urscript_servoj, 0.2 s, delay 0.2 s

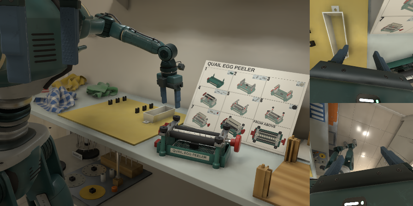R joints 12 116 13 117 -55 99 -150, 303 -373 1243, 0 0 -100, 0 -100 0, 110. L joints 76 90 -93 106 79 -69 65, 371 489 952, 10 7 -99, 71 -70 2, 75. Torso joints 476. Base. Camera 481 -707 1304, -14 95 -28, 99 16 4
servoj([0.2082, 2.0271, 0.2229, 2.0407, -0.9641, 1.7303, -2.6185]) # right
rq_move(0) # right
servoj([1.3241, 1.5697, -1.6235, 1.8536, 1.3789, -1.2075, 1.1279]) # left
rq_move(81) # left
set_torso([0.476])
set_base([0.000, 0.000, 0.0000])

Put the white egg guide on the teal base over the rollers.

servoj([0.2065, 2.0277, 0.2232, 2.0399, -0.9646, 1.7296, -2.6192]) # right
servoj([1.2643, 1.6504, -1.6501, 1.6931, 1.5328, -1.1847, 1.0843]) # left
set_base([0.000, 0.000, -0.0003])
